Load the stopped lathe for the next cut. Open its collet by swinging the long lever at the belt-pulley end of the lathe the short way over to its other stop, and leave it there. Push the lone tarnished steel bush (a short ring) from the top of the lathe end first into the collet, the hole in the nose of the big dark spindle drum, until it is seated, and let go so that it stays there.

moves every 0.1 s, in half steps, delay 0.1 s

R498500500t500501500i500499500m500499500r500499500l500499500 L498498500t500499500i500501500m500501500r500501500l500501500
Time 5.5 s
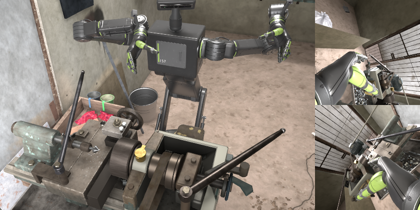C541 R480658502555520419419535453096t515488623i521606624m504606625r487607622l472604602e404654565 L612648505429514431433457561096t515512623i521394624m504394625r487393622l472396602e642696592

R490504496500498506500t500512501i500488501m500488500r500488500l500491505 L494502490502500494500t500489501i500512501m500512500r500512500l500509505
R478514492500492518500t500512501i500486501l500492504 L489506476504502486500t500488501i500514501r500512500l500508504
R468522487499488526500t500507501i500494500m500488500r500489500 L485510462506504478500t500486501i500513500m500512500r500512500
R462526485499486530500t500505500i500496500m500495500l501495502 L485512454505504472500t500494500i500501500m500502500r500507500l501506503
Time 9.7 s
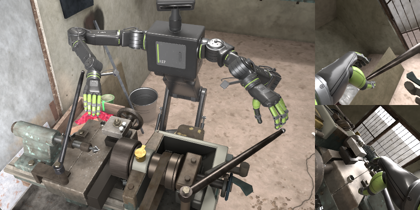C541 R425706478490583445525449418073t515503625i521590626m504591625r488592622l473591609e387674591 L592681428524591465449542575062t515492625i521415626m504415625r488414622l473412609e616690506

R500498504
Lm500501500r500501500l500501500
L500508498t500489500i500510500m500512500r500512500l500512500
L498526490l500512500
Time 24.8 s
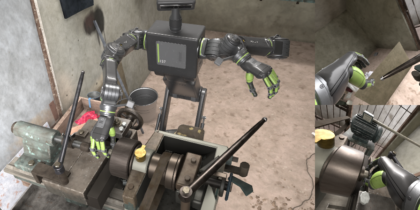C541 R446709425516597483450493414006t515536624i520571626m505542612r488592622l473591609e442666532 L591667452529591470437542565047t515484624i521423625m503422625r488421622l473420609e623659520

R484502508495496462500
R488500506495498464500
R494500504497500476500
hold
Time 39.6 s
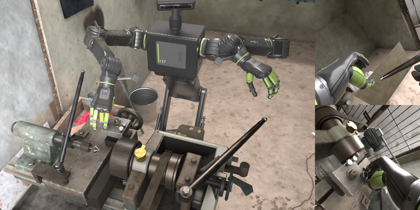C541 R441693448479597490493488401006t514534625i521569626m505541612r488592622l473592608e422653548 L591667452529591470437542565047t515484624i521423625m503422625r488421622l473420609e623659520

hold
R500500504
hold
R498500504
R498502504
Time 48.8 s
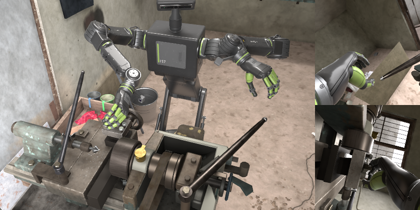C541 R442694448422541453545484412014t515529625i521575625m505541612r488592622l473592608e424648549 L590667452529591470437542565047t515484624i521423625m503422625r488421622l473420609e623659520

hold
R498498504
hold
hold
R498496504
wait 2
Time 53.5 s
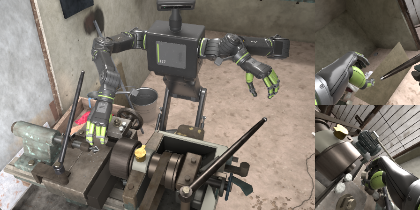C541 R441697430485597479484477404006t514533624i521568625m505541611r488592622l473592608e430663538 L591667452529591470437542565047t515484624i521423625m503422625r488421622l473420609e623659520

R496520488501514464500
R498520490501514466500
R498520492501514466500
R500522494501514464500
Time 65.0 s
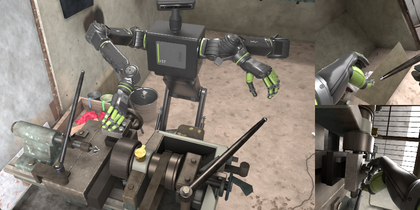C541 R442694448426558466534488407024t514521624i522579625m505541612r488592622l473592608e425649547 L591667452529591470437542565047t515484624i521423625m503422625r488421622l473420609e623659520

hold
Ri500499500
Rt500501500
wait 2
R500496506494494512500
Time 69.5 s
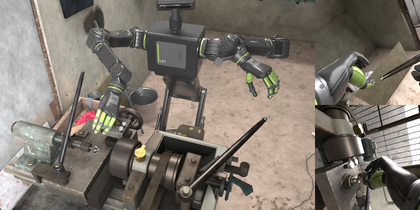C541 R440692437449581470515474405006t515534624i521569626m505541612r488592622l473592608e426655544 L590667452529591470437542565047t515484624i521423625m503422625r488421622l473420609e623659520

R494508484501512464500
R496510484501512464500
R496512484501512466500
R496514486501512466500
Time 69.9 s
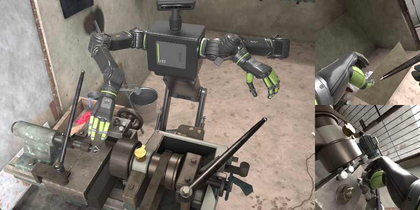C541 R440694433470592475500474403006t515534624i521569626m505541612r488592622l473592608e427659541 L591667452529591470437542565047t515484624i521423625m503422625r488421622l473420609e623659520

R496514486501512466500
R496514488503512464500
R496516490503512464500
R496518490501514466500
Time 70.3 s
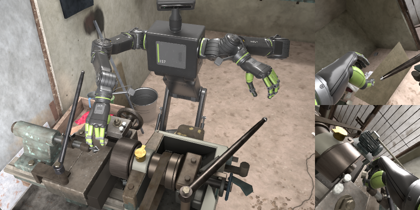C541 R441698430493598479485478404006t515534624i521569626m505541612r488592622l473592608e429665538 L591667452529591470437542565047t515484624i521423625m503422625r488421622l473420609e623659520

R498518490501514466500
R498518492501512466500
R498520494501512466500
R498520496503514466500
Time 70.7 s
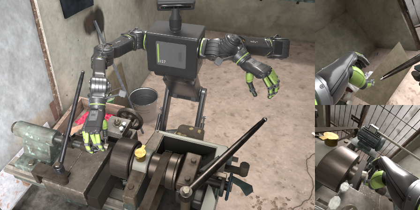C541 R441702427516597480470486406006t515534624i521569626m505541612r488592622l473592608e431670535 L591667452529591470437542565047t515484624i521423625m503422625r488421622l473420609e623659520

R500520498503514466500
R502520502501514466500
R500518504501512470500
R500514506501510476500
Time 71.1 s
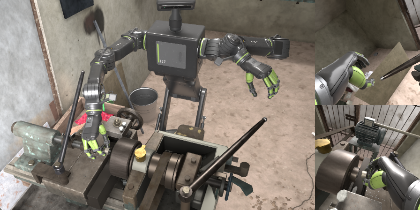C541 R442707425538590479458497409006t515534624i521569626m505541612r488592622l473592608e431675534 L591667452529591470437542565047t515484624i521423625m503422625r488421622l473420609e623659520

R500510504502508482500
R502508504500506486500
R502504506500502490500
R500502506500502494500
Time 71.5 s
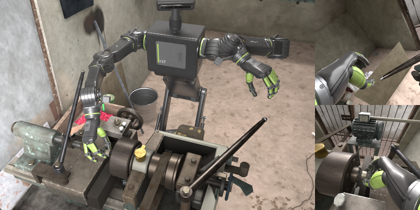C541 R443710425550584477453504412006t515534624i521569626m505541612r488592622l473592608e430678535 L590667452529591470437542565047t515484624i521423625m503422625r488421622l473420609e623659520

hold
hold
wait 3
R500498506
hold
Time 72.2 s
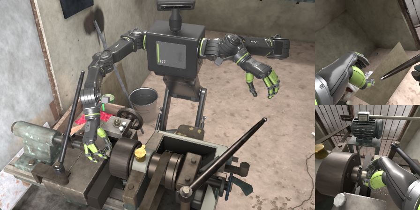C541 R443711425551583477452505412006t515534624i521569626m505541612r488592622l473592608e429679535 L591667452529591470437542565047t515484624i521423625m503422625r488421622l473420609e623659520

hold
R498496506
hold
hold
R502500504
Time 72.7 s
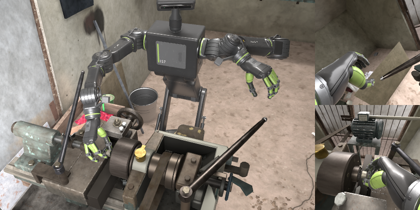C541 R443710426551583477453505412006t515534624i521569626m505541612r488592622l473592608e429679535 L591667452529591470437542565047t515484624i521423625m503422625r488421622l473420609e623659520

R506500502
R508500502
R506498502
R504498502
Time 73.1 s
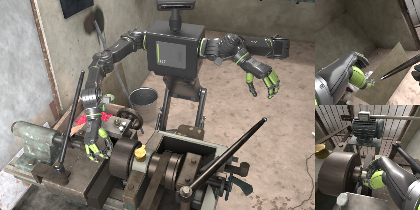C541 R445711425552583477452505412006t515534624i521569626m505541612r488592622l473592608e429679535 L591667452529591470437542565047t515484624i521423625m503422625r488421622l473420609e623659520

hold
R502498504
hold
R500500504
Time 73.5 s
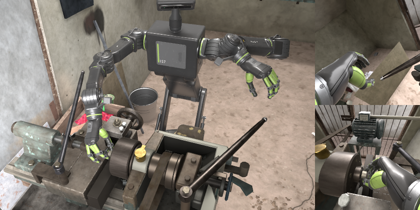C541 R445711425552583477452505412006t515534624i521569626m505541612r488592622l473592608e430679534 L591667452529591470437542565047t515484624i521423625m503422625r488421622l473420609e623659520

R500500504
hold
hold
hold
hold
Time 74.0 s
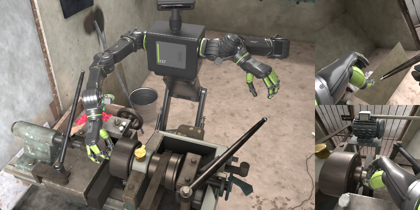C541 R446711425552583477452505412006t515534624i521569626m505541612r488592622l473592608e430679534 L591667452529591470437542565047t515484624i521423625m503422625r488421622l473420609e623659520

R500498506502500502500
R500498504502500506500
R502498504502500508500
R500498504502500506500
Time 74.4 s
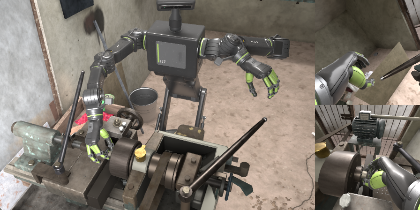C541 R446711425549584478452505412006t515534624i521569626m505541612r488592622l473592608e431679534 L590667452530591470437542565047t515484624i521423625m503422625r488421622l473420609e623659520

hold
hold
hold
R500498506500500502500
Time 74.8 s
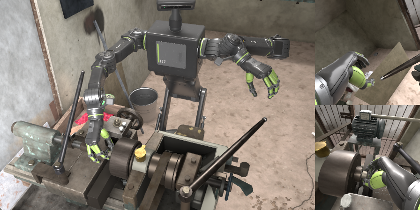C541 R446711425548585479452505412006t515534624i521569626m505541612r488592622l473592608e433678533 L591667452529591470437542565047t515484624i521423625m503422625r488421622l473420609e623659520

R502496504500500506500
R502494504502500508500
R504496504502500508500
R502498504500500506500
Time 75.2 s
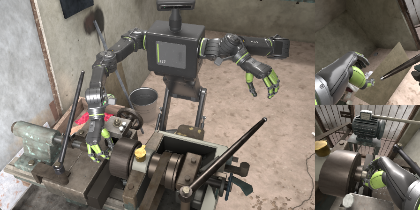C541 R446711425544587480452504412006t515534624i521569626m505541612r488592622l473592608e434677533 L591667452530591470437542565047t515484624i521423625m503422625r488421622l473420609e623659520

R502498504500500504500
R502498504
R502498504500500502500
R502498504
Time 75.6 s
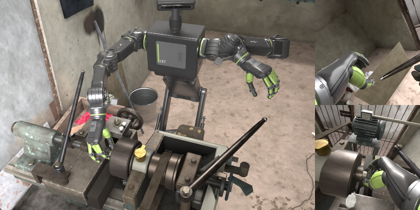C541 R446711424542589480452503412006t515534624i521569626m505541612r488592622l473592608e435677533 L590667452529591470437542565047t515484624i521423625m503422625r488421622l473420609e623659520

R504498504498500502500
hold
R500498504
hold
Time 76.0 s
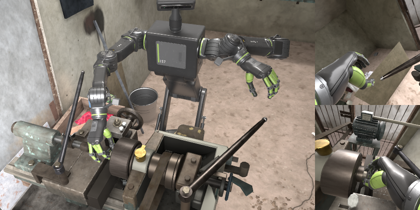C541 R447711424541589479452502412006t515534624i521569626m505541612r488592622l473592608e435676533 L591667452529591470437542565047t515484624i521423625m503422625r488421622l473420609e623659520

hold
R500498504
hold
hold
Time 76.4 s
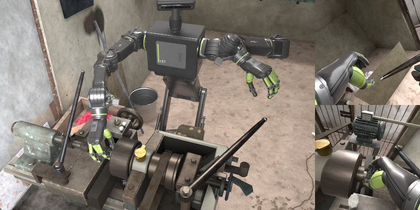C541 R447711424541589479452502412006t515534624i521569626m505541612r488592622l473592608e435676533 L591667452529591470437542565047t515484624i521423625m503422625r488421622l473420609e623659520

hold
hold
R502498504
R502498504500500498500
hold
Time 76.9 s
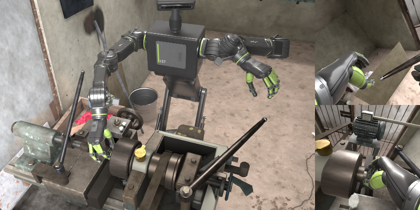C541 R447711424541589479452502412006t514534624i521569626m505541612r488592622l473592608e435676532 L590667452530591470437542565047t515484624i521423625m503422625r488421622l473420609e623659520

R502500504
hold
Rt501502500i501498499
R504498504t502503500i501496499
Rt502505499i501494498
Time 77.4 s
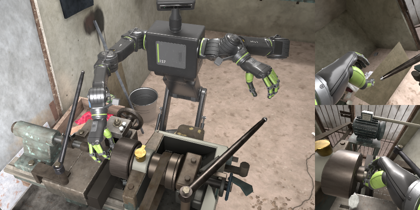C541 R447711424541589479452502412007t514534625i521569626m505541612r488592622l473592608e436676532 L590667452530591470437542565047t515484624i521423625m503422625r488421622l473420609e623659520

R504498504t503509498i500492497
Rt504512496i500490497
Rt504513495i499489497
hold
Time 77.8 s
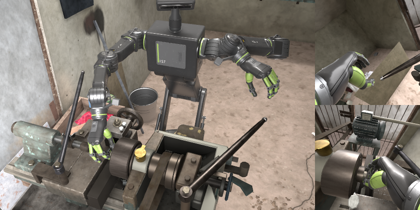C541 R447711424541589480452502413007t515534625i522569625m505541612r488592622l473592608e436676532 L590667452530591470437542565047t515484624i521423625m503422625r488421622l473420609e623660520

hold
R506496504
hold
R506496502
R508496502
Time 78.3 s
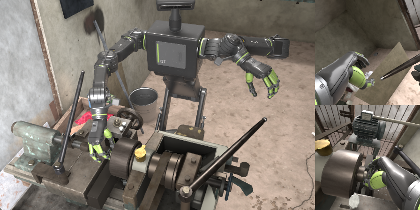C541 R447711424541589480452502413006t514534624i521569625m505541612r488592622l473592608e436676532 L590667452530591470437542565047t515484624i521423625m503422625r488421622l473420609e623660520

hold
Rt501502501i500496501
R510496502t502504501i500494501
Rt503507500i501492501
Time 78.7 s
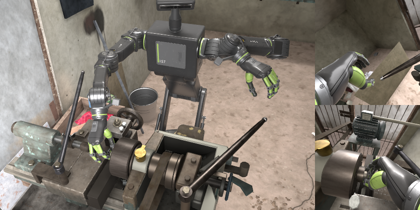C541 R447711424541589480451502413007t514533624i521569625m505541612r488592622l473592608e436676532 L590667452530591470437542565047t515484624i521423625m503422625r488421622l473420609e623660520

Rt505511498i501490499
Rt506513496i501489497
R512500502t505509497i501494498
Rt503494499i500499499
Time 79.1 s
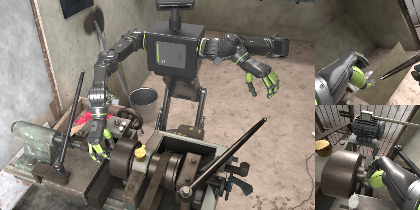C541 R447710424541589479451502413007t515533626i521569627m505541612r488592622l473592608e436676532 L590667453530591470437542565047t515484624i521423625m503422625r488421622l473420609e623660520

Rt503486498i500502500
Rt504484498i500505501
Rt504479499i500507501
Rt503481501i500508501
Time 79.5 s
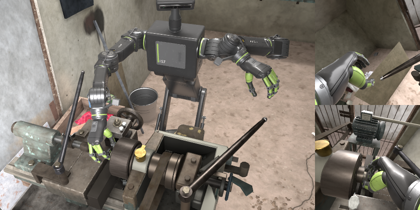C541 R447711424541589479451502413017t515524623i521569626m505541612r488592622l473592608e436676532 L590667452530591470437542565047t515484624i521423625m503422625r488421622l473420609e623660520

Rt502485502i501506501
Ri501502501
Rt496493500i502497501
Rt490492499i502493500
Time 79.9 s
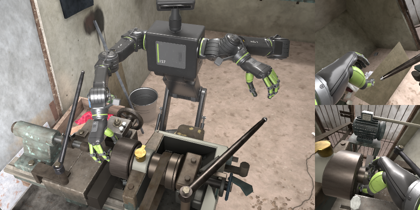C541 R448710424541589479451502413033t519511624i521577628m505541612r488592622l473592608e437676532 L591667452530591470437542565047t515484624i521423625m503422625r488421622l473420609e623660520

Rt485491498i502490499
Rt483492498i502492499
Ri502495500
Rt484495498
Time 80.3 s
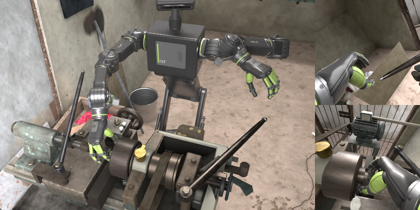C541 R448710423541589479450502413034t518508624i521574628m505541612r488592622l473592608e437676532 L590667452530591470437542565047t515484624i521423625m503422625r488421622l473420609e623660520

R506500510
R502496508t484495498
R500494508t484494498
R498490508i502497500
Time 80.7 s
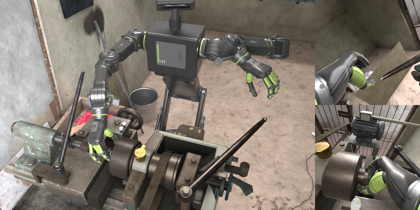C541 R448710423541589479450503414034t517508624i521574628m505541612r488592622l473592608e438676532 L591667452529591470437542565047t515484624i521423625m503422625r488421622l473420609e623660520

R498490510t484494498i503498500
hold
R500496510t485494498i502499500
hold
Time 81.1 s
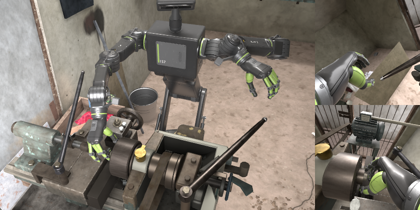C541 R447709423541589479450503413034t515508625i522573628m505541612r488592622l473592608e438675532 L591667452529591470437542565047t515484624i521423625m503422625r488421622l473420609e623659520

hold
R500496508t485494497i502499500
R498492510
R496490510
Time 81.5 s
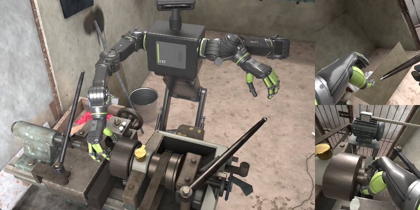C541 R447708423541589479450503413035t515507625i522573628m505541612r488592622l473592608e438675532 L590667452529591470437542565047t515484624i521423625m503422625r488421622l473420609e623659520

R494490512i502499500
R492496512t498496500i501498500
R486498510t505494500i500492499
R484500512498500500500t509490500
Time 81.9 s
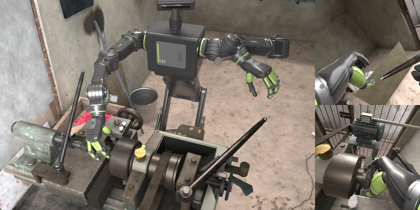C541 R446707424541589480451502413039t502503623i524573628m505541612r488592622l473592608e436675532 L590667452529591470437542565047t515484624i521423625m503422625r488421622l473420609e623659520

R486500512500504500500t510489499
R492498512t509488499
R498496510
Rt503491498
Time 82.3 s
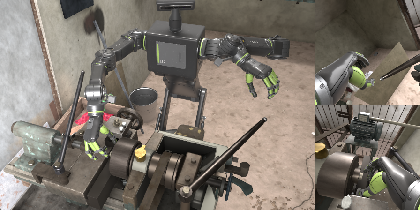C541 R444708425541589479450503413041t514498624i524566627m505541612r488592622l473592608e433675534 L590667452530591470437542565047t515484624i521423625m503422625r488421622l473420609e623659520

Rt499493498
Rt503493498i498497498m500507506
Rt502509500i498499499m500513509
Rt499509500i498500499m499514509
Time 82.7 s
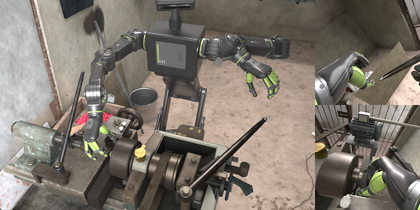C541 R443708425541589479450502413041t516497624i523564627m505543613r488592622l473592608e433675534 L590667452529591470437542565047t515484624i521423625m503422625r488421622l473420609e623660520

Rt494508499i499501499m499513506
Rm500512504
Rt497501500m500512503
Rm500512502
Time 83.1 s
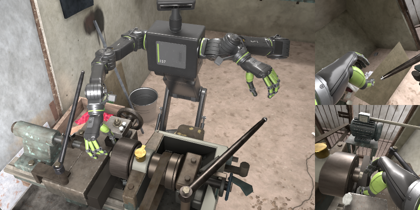C541 R444707426541589479450502413041t512507624i521564625m504561623r488592622l473592608e433675534 L591667453529591470437542565047t515484624i521423625m503422625r488421622l473420609e623659520

Rm500512501
Rm500509500
hold
hold
